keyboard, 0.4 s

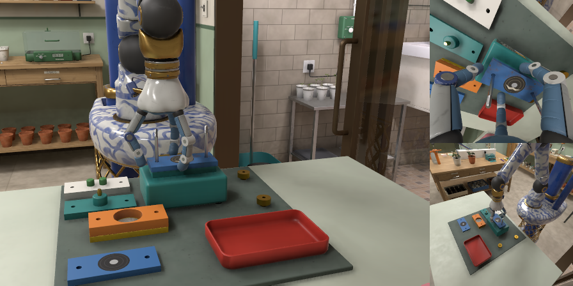R -89 270 759, 1 100 0, 96 -1 29, 72, tips 0 -44 147, 38 22 147, -39 22 147. Base. Camera 365, 0 30 95, 100 -1 0

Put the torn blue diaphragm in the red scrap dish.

> f4 s1 x14 thumb 0 8 0 index -7 -4 0 middle 7 -3 0
